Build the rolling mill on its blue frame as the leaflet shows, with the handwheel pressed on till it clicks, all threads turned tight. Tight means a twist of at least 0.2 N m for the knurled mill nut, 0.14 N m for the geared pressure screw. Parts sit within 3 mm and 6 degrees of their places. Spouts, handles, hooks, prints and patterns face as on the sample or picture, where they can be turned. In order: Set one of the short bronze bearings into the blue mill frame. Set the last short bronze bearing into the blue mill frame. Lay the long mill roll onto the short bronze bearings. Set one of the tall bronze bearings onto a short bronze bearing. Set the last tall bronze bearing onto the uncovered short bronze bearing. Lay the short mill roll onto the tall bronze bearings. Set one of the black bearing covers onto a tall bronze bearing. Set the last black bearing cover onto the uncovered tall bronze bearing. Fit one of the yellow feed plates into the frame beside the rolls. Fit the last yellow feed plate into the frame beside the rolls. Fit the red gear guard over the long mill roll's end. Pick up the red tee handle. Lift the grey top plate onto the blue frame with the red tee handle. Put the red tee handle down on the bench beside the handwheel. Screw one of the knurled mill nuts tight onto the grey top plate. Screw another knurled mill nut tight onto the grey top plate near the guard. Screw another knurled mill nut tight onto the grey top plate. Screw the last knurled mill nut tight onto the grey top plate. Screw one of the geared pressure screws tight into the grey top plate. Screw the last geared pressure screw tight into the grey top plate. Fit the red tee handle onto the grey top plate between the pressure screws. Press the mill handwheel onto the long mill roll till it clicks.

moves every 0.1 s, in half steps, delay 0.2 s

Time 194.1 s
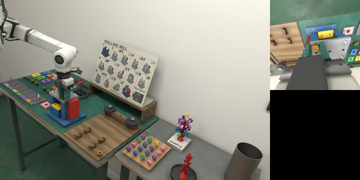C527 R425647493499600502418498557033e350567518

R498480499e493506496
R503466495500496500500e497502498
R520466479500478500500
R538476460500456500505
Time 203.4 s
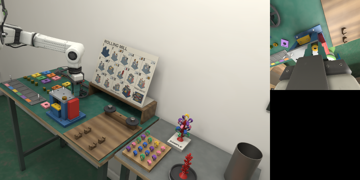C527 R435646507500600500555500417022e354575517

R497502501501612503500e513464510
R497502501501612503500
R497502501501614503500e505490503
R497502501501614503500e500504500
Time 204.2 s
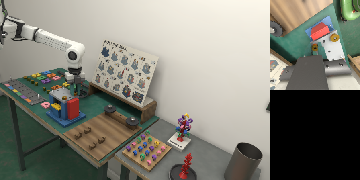C527 R435646506500600500411500454022e356567520

R499502502499614502500
R499502502499606502511e501510498
R499502502502566501500
R499502502502524501500
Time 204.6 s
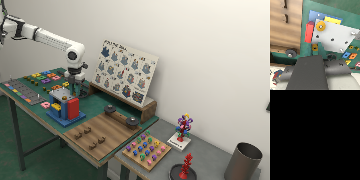C527 R435646506500600500410500543022e356567520

hold
hold
hold
R500500500500492500500
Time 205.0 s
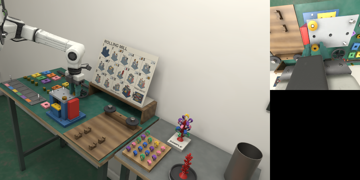C527 R435646507499600501415499553033e356567519

R500500500500456500500
R500498500500416500500
R500498500501398498500
R500500500501396498500
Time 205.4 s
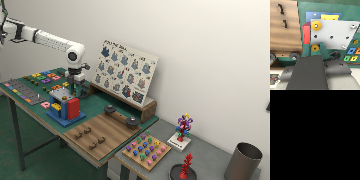C527 R435646507499600500406499533033e356569519

R500500500500394500500
R500500500500394500500e496530491
R500500500500394500500
R500500500500394500500
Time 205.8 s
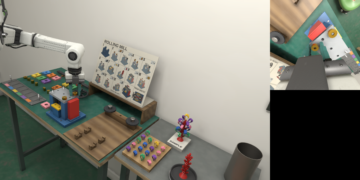C527 R435646507500600500414500449033e354577517

R500500500502394501500e497532489
R500500500502394501500
R500498500501394498500
R500500500501394498500e498536485
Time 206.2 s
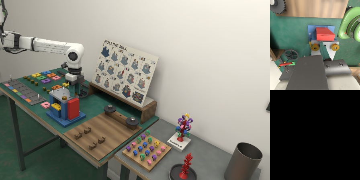C527 R435646507499600500466500406033e353583515

R500500500500394500500
R501500498500394500500
R499500497500394500500
R498498499500394500500e502520489
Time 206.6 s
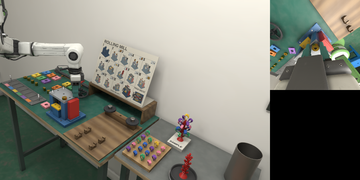C527 R435646507500600500543500410033e352591511

R500498500500394500500e502506497
R500500500502394501500e501494503
R501500498502394501500e501498503
R500500500501394498500e499496502
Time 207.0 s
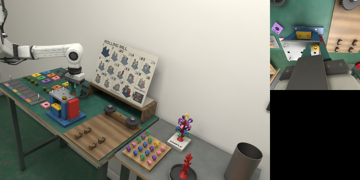C527 R435646507499600500597501476033e353596509

R500500500501394498500e499504497
R500498500500394500500e498502499
R500498500500394500500e499498502
R500500500501402498500e499498502
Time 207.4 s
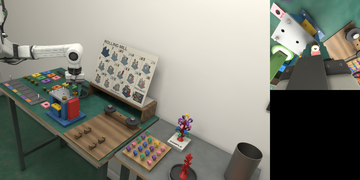C527 R435646507499600500590500543033e353596509

R500500500501438498500
hold
R500498500500496500500
R498500499500500500467
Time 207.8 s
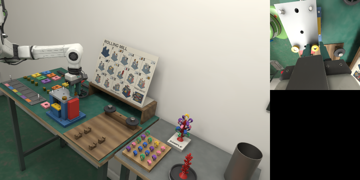C527 R435646507500600501553500585033e353597508

hold
hold
hold
hold
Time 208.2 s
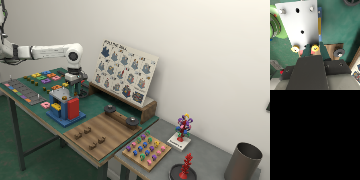C527 R435646507500600500553500585030e353597508

hold
R501500498500508500500
R501500498499546502500
R501500498499588502500e499460521
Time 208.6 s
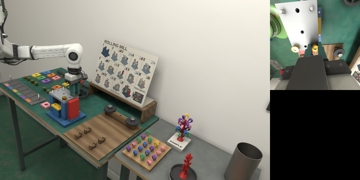C527 R435646507500600501554500584022e353597508

R500500500499610502500
R500500500499614502500e501452522
R501500498499612502500
R499500497499612502500
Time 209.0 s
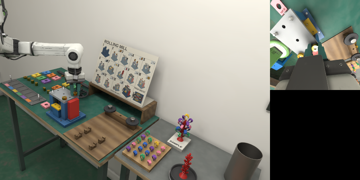C527 R435646507500600500597500526022e352588512

R499500497499614502500e506458518
R498500499499614502500
R498500499501612503500
R498500499501612503500e511462513
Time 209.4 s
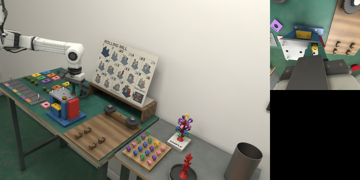C527 R435646507500600500584500446022e353580516

R498500499501614503500
R498500499501614503500
R497500501501614503500e510464511
R497500501501612503500
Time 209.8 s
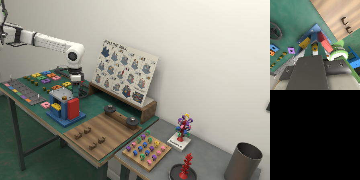C527 R435646507500600500526500404022e354574518

R497500501501612503500
R497500501501614503500
R497500501502614501500e500498500
R497500501502612501500
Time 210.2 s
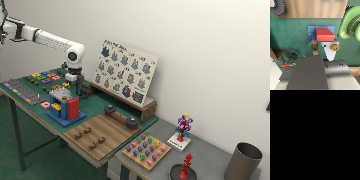C527 R435646507500600500446500416022e356568519

R499500502502612501500e502496501
R499500502502614501500e498506499
R498500503502614501500
R498500503502606501511
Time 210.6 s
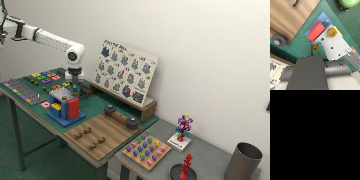C527 R435646506500600500401500484022e356566520

R499500502502566501500
R501500503502524501500
hold
R500498500500500500500
